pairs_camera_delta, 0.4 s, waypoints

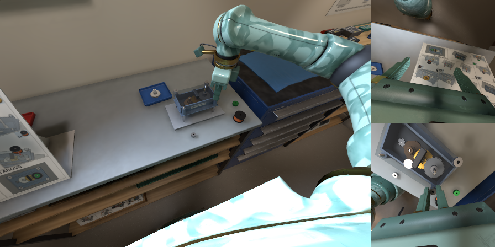R 112 -104 499, 0 57 82, 32 -78 54, 16. L -422 27 192, 1 57 82, -94 29 -19, 110. Base. Head -21 55. Camera 1279, 0 -57 -82

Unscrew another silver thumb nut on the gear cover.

R: position x=+0 y=+1 z=+1 rotation rx=+0.0 ry=-13.9 rz=-19.9 grip=-8 | L: position x=+0 y=+1 z=+0 rotation rx=-0.3 ry=-0.7 rz=-0.2 | base forward=+0 left=+0 turn_left=-0.1
